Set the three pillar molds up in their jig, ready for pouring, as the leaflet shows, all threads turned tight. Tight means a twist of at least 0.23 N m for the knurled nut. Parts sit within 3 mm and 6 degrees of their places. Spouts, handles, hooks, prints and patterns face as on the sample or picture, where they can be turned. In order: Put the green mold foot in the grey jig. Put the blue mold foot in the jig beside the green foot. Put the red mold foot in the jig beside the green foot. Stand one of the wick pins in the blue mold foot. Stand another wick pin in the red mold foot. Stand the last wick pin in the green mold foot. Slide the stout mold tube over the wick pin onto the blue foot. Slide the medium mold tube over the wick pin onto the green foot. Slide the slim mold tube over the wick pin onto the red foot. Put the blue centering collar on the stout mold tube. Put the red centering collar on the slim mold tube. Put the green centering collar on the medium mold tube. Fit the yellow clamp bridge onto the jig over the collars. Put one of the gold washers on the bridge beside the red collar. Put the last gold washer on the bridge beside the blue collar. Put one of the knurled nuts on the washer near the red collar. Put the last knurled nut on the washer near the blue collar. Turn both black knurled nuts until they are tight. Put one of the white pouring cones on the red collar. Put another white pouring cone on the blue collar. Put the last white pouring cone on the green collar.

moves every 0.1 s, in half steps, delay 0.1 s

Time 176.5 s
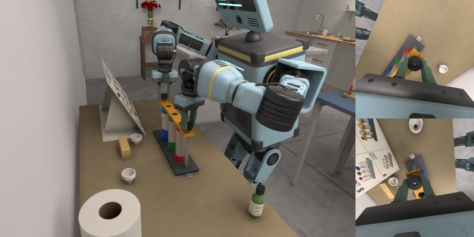C527 R487611516500600501597500524033e486544593 L511610444500600499431499428032e565563390

hold
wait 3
L500496500
Le498506501
hold
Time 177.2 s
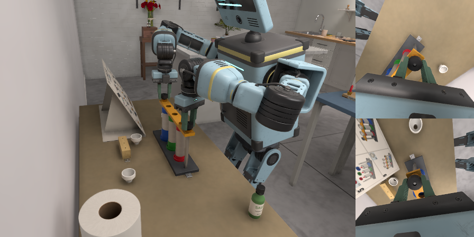C527 R487611516500600501597500523033e486544592 L511610444500600499431499428032e565563390

hold
R499498498498498501511 L500496500500500500511
hold
hold
